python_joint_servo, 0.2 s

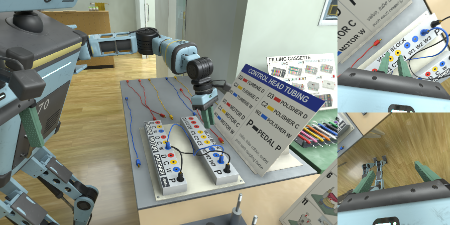R joints 159 85 -96 130 -61 115 -128, 299 -381 311, 0 0 -100, 0 -100 0, 110. L joints 122 22 -104 74 93 -64 19, 646 102 111, 23 -16 -96, -54 -84 0, 23. Torso joints 406. Base. Camera 545 -604 525, -7 88 -47, 100 8 1
right.servo_j([2.784, 1.478, -1.668, 2.274, -1.067, 2.000, -2.234])
right.gripper.move(0.110)
left.servo_j([2.132, 0.385, -1.819, 1.293, 1.623, -1.121, 0.340])
left.gripper.move(0.023)
torso.move(0.406)
base.move(0.000, 0.000, 0.000)

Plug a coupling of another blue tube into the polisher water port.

right.servo_j([2.785, 1.477, -1.667, 2.274, -1.066, 2.001, -2.234])
left.servo_j([2.151, 0.380, -1.833, 1.227, 1.678, -1.276, 0.531])
